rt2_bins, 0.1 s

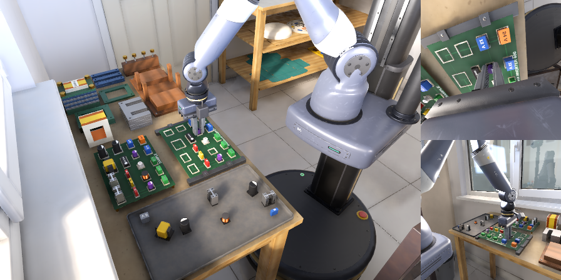R 377 -272 33, 1 -1 -100, -98 20 -1, 12. Base. Camera 832 337 655, -48 -58 -66, -76 65 -2

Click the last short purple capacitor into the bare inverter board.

0 128 128 128 128 128 128 192 128 128 128
